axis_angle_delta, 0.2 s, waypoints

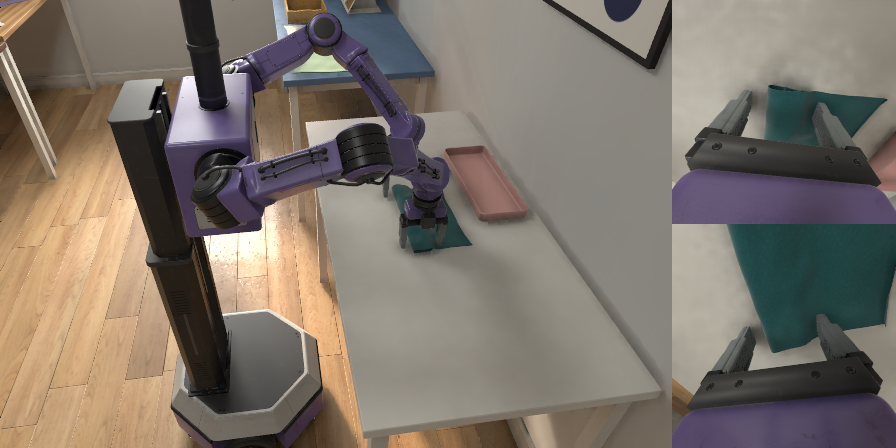R 529 -108 16, 0 0 -100, 100 -3 0, 86. L 529 115 16, -1 0 -100, 100 -2 -1, 86. Base. Camera 193 -1050 893, 9 76 -64, 99 -13 -1

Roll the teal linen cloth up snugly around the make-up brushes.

right position: 0.2 0.0 -0.4; rotation: -0.17 -0.99 0.02 0.8; gripper: 4.1
left position: 0.1 0.1 -0.4; rotation: -0.49 -0.86 0.14 0.1; gripper: 3.6
base: 0.0 0.0 0.0
